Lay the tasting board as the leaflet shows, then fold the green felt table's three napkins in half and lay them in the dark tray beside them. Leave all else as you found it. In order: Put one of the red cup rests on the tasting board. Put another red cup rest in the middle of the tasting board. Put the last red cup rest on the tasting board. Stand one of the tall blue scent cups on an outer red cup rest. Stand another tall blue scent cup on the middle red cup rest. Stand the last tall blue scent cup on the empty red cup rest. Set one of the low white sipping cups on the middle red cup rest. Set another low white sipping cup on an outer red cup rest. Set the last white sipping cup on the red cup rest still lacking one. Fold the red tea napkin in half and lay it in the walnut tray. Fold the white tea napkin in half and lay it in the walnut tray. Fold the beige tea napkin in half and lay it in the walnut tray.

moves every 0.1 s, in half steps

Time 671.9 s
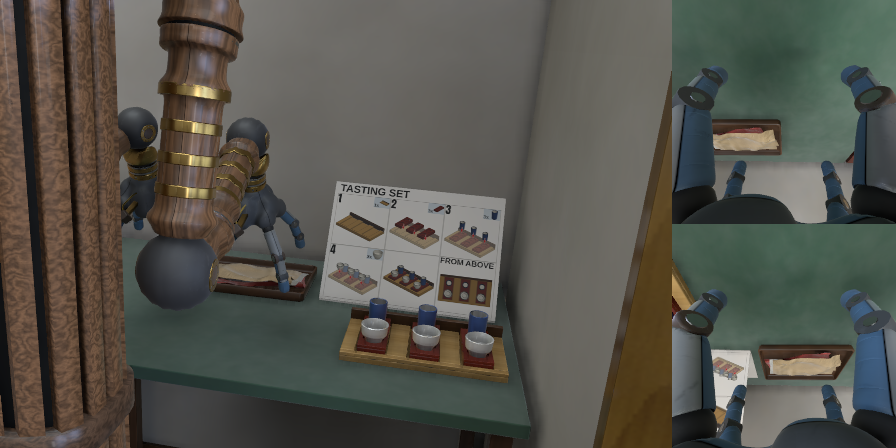C517 R465620569505596529441480578195t500389679i610500679m500610679r390500679e451583450 L409620579505596529420521444196t500610679i609500679m500391679r391499679e339585486

R488490463506500501500 L477492462506498501500
R490492465506500501500 L480492465504500499500
R492494471504500499500 L482492471504500499500
R492494478503500497500 L485494478
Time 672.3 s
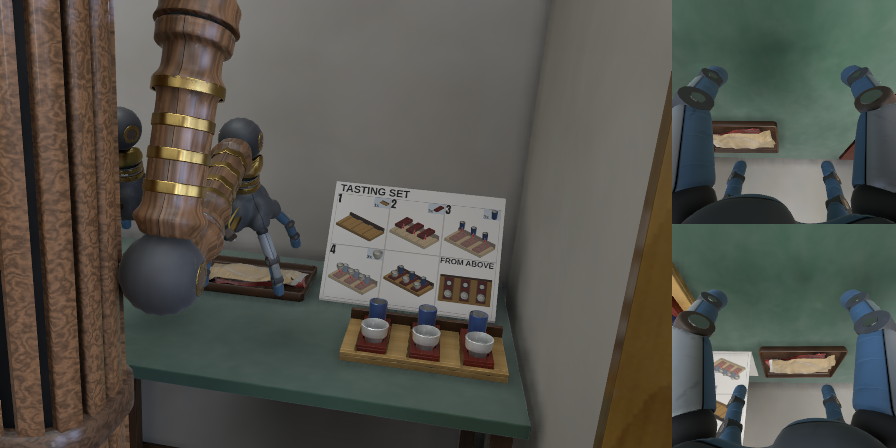C517 R463618562505594533441477577195t500390679i610500679m500610679r390500679e449580440 L405618572506594533420524445196t500610679i609500679m500391679r391499679e334584477

R496496485 L490496485503500500500
R498498491
L499500496
hold
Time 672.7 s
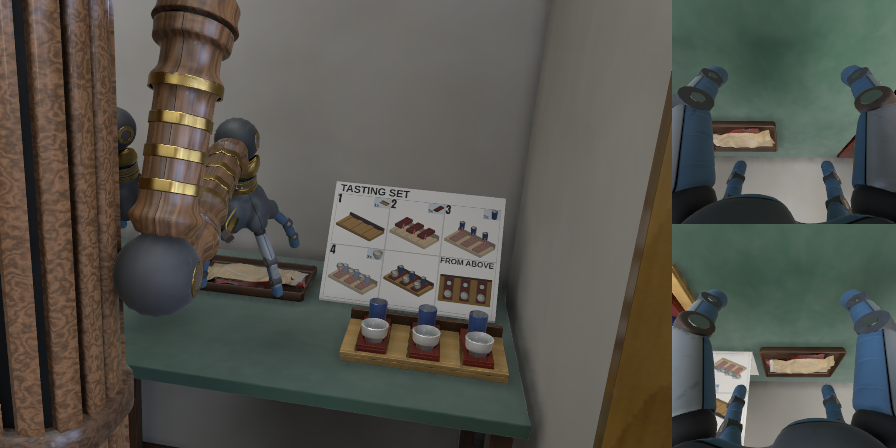C517 R463618560506594533440477577195t500390679i610500679m500610679r390500679e449579437 L404618570506594534420525445196t500610679i609500679m500391679r391499679e332583474

hold
hold
hold
hold
